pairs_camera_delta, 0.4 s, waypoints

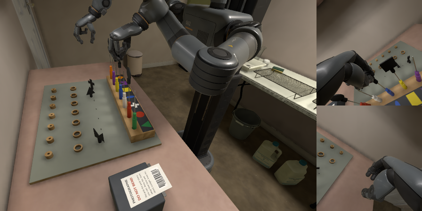R -389 -351 873, -10 79 60, -94 13 -32, 35, tips 16 21 123, 26 73 125, 6 72 125, -13 40 66. L -152 -192 633, -21 79 58, 87 -12 47, 0, tips 16 -42 123, 24 -54 125, 6 -55 124, -14 -43 56. Base. Camera 1315, 10 -79 -60

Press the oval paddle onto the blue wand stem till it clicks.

R: position x=-1 y=+1 z=+0 rotation rx=-0.2 ry=-0.2 rz=+0.3 grip=-1 thumb thumb_x=+0 thumb_y=+0 thumb_z=+0 index index_x=+0 index_y=+0 index_z=+0 middle middle_x=+0 middle_y=+0 middle_z=+0 ring ring_x=+0 ring_y=+0 ring_z=-1 | L: position x=-1 y=+14 z=+9 rotation rx=+0.0 ry=+0.4 rz=-0.4 thumb thumb_x=+7 thumb_y=-36 thumb_z=-21 index index_x=-2 index_y=+22 index_z=-11 middle middle_x=+0 middle_y=+18 middle_z=-11 ring ring_x=+0 ring_y=+1 ring_z=+0 | base forward=+0 left=+0 turn_left=+0.0
